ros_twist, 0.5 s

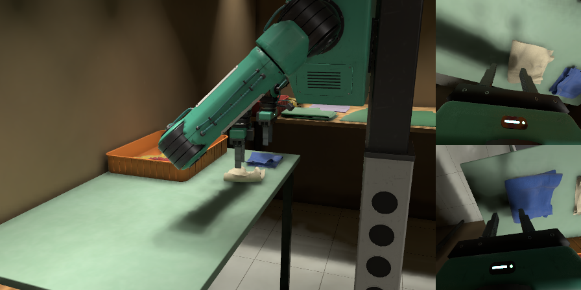R 321 -349 73, 0 0 -100, 0 100 0, 46. L 328 -28 78, 1 -3 -100, 16 -99 3, 53. Base. Camera -103 1239 489, 36 -90 -26, -93 -37 -1

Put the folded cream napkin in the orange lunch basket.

right_twist: {linear: {x: -0.001, y: 0.003, z: -0.018}, angular: {x: 0.04, y: -0.01, z: 0.03}}
right_gripper: {position: 0.046}
left_twist: {linear: {x: 0.001, y: -0.006, z: -0.021}, angular: {x: -0.02, y: 0.01, z: 0.05}}
left_gripper: {position: 0.053}
cmd_vel: {linear: {x: 0.000, y: 0.000}, angular: {z: 0.000}}
